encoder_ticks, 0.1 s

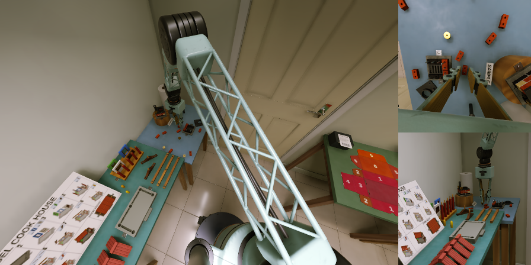R joints -46 67 81 0 32 53, 660 646 52, 0 0 -100, 13 99 0, 25. Torso joints 255. Camera 47 235 944, 53 20 -82, 35 -94 0
1528,2811,2969,2048,2412,2651,25,255

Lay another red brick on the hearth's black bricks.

1528,2823,2964,2048,2406,2651,25,255
